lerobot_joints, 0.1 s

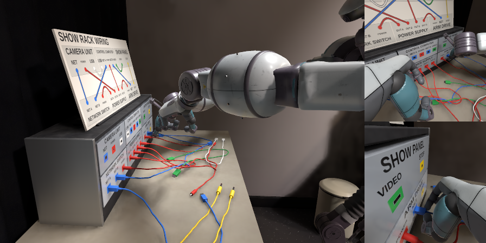R joints 103 29 -86 75 34 -95 146, 949 -236 876, 49 0 -87, 0 -100 0, 0, tips 20 44 133, 27 72 136, 9 56 79. L joints 120 53 -95 100 95 -40 34, 780 117 1010, -16 -44 -88, -94 35 -1, 21, tips 24 -30 133, 25 -87 135, 9 -55 93. Torso joints 422. Base. Camera 698 960 1275, 8 -96 -26, -100 -8 -1
{"right_j1.pos": 103.4, "right_j2.pos": 28.9, "right_j3.pos": -85.6, "right_j4.pos": 74.9, "right_j5.pos": 33.6, "right_j6.pos": -95.2, "right_j7.pos": 146.3, "right_grip.pos": 0, "right_thumb_x.pos": 20.3, "right_thumb_y.pos": 44.0, "right_thumb_z.pos": 133.4, "right_index_x.pos": 26.8, "right_index_y.pos": 71.6, "right_index_z.pos": 136.1, "right_middle_x.pos": 8.7, "right_middle_y.pos": 55.8, "right_middle_z.pos": 79.1, "left_j1.pos": 119.8, "left_j2.pos": 53.1, "left_j3.pos": -95.5, "left_j4.pos": 100.5, "left_j5.pos": 95.2, "left_j6.pos": -40.3, "left_j7.pos": 34.1, "left_grip.pos": 18, "left_thumb_x.pos": 24.0, "left_thumb_y.pos": -29.5, "left_thumb_z.pos": 133.3, "left_index_x.pos": 25.2, "left_index_y.pos": -87.5, "left_index_z.pos": 135.4, "left_middle_x.pos": 8.7, "left_middle_y.pos": -54.7, "left_middle_z.pos": 93.1, "t1.pos": 422.3, "forward.pos": 0.0, "left.pos": 0.0, "turn_left.pos": 0.0}

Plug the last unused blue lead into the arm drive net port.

{"right_j1.pos": 103.4, "right_j2.pos": 27.7, "right_j3.pos": -85.6, "right_j4.pos": 71.9, "right_j5.pos": 33.5, "right_j6.pos": -93.7, "right_j7.pos": 145.2, "right_grip.pos": 0, "right_thumb_x.pos": 28.4, "right_thumb_y.pos": 70.0, "right_thumb_z.pos": 117.2, "right_index_x.pos": 32.6, "right_index_y.pos": 45.6, "right_index_z.pos": 118.2, "right_middle_x.pos": 8.7, "right_middle_y.pos": 55.8, "right_middle_z.pos": 79.0, "left_j1.pos": 119.6, "left_j2.pos": 52.7, "left_j3.pos": -95.5, "left_j4.pos": 99.8, "left_j5.pos": 95.5, "left_j6.pos": -40.3, "left_j7.pos": 33.6, "left_grip.pos": 18, "left_thumb_x.pos": 24.0, "left_thumb_y.pos": -29.3, "left_thumb_z.pos": 133.3, "left_index_x.pos": 25.2, "left_index_y.pos": -87.0, "left_index_z.pos": 135.4, "left_middle_x.pos": 8.8, "left_middle_y.pos": -53.9, "left_middle_z.pos": 92.9, "t1.pos": 422.4, "forward.pos": 0.2, "left.pos": -0.1, "turn_left.pos": 0.0}
